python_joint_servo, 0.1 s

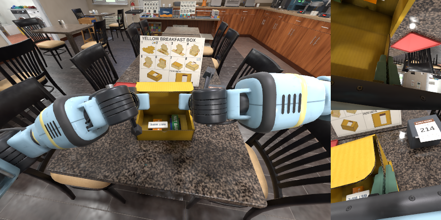R joints 131 31 -99 120 -141 86 97, 586 -101 923, 81 -3 -59, -5 -100 -1, 2. L joints 99 28 -64 120 23 -101 71, 586 109 924, 81 3 -59, -5 100 -1, 2. Torso joints 314. Base. Head 0 44. Camera 225 0 1219, 72 0 -69, 0 -100 0
right.servo_j([2.283, 0.541, -1.722, 2.089, -2.455, 1.500, 1.686])
right.gripper.move(0.002)
left.servo_j([1.732, 0.491, -1.116, 2.102, 0.398, -1.761, 1.237])
left.gripper.move(0.002)
torso.move(0.314)
base.move(0.000, 0.000, 0.000)
head.move(0.000, 0.767)

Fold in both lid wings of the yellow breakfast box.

right.servo_j([2.237, 0.520, -1.788, 2.161, -2.671, 1.586, 1.808])
right.gripper.move(0.000)
left.servo_j([1.678, 0.513, -1.193, 2.179, 0.199, -1.744, 1.313])
left.gripper.move(0.000)
